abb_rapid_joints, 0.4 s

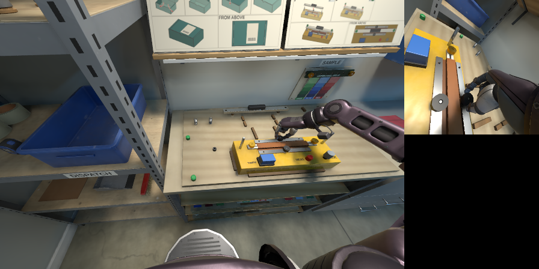R joints 79 77 -87 85 117 -56 -54, 478 -371 103, 0 0 -100, 64 77 0, 6, tips 3 26 105, 22 51 106, 5 38 58, -8 34 53, -18 34 48. Torso joints 688. Base. Camera 129 -9 546, 66 -4 -75, -7 -100 0
MoveAbsJ [78.8,77.0,-87.3,84.5,117.4,-56.2,-53.7], vmax, fine, tool0;
g_MoveTo 6.0;
Set_thumb [2.5,25.9,104.6];
Set_index [22.2,51.2,106.0];
Set_middle [5.0,37.8,58.1];
Set_ring [-8.1,33.8,53.5];
Set_little [-18.0,33.6,47.6];
Set_torso [687.5];
Set_base [0.0,0.0,0.0];

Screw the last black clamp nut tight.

g_MoveTo 0.0;
Set_thumb [16.8,35.5,100.5];
Set_index [14.8,42.1,101.8];
Set_middle [5.0,37.7,58.2];
Set_ring [-8.1,33.8,53.6];
Set_little [-17.8,33.6,47.6];
